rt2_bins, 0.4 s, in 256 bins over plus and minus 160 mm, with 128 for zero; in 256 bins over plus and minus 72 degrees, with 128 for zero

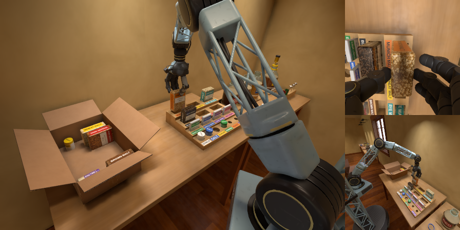R 574 -571 213, -2 1 -100, 88 -48 -2, 35, tips 0 -31 175, 30 38 178, 0 27 180, -30 37 178. Base. Camera 231 338 667, 32 -78 -54, -91 -40 5

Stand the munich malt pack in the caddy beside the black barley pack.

0 124 126 125 125 124 128 222 128 128 128 128 128 128 128 128 128 128 128 128 128 128 128
